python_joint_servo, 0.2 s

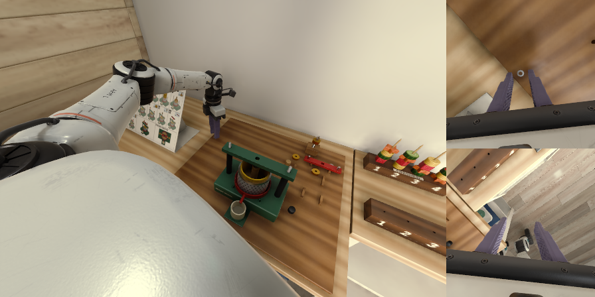R joints 122 46 -124 94 -69 79 69, 490 -279 205, 0 0 -100, -50 -87 0, 60. L joints 86 55 -108 51 -79 73 -21, 526 531 39, 0 0 -100, -27 -96 0, 33. Torso joints 378. Base. Head 46 45. Camera 126 59 550, 49 51 -71, 72 -69 0
right.servo_j([2.125, 0.803, -2.164, 1.643, -1.208, 1.383, 1.212])
right.gripper.move(0.060)
left.servo_j([1.504, 0.962, -1.878, 0.894, -1.370, 1.269, -0.362])
left.gripper.move(0.033)
torso.move(0.378)
base.move(0.000, 0.000, 0.000)
head.move(0.804, 0.784)

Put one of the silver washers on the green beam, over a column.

left.servo_j([1.474, 0.950, -1.876, 0.874, -1.364, 1.244, -0.363])
head.move(0.803, 0.782)
